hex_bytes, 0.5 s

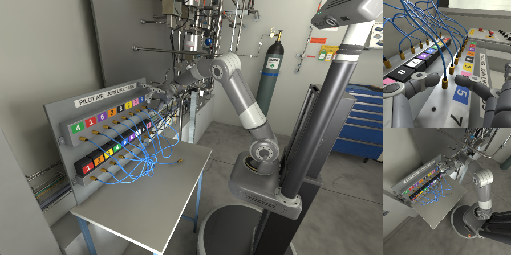R -205 318 849, -53 33 -78, -11 -94 -32, 27, tips 0 -26 159, 30 117 163, 0 24 160, -30 121 160. Camera 1353, 3 45 89, 100 -6 0

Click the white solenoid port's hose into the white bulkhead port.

A6E85166F5155A7901C2E8008297E28008117F38007CF8028008117E4
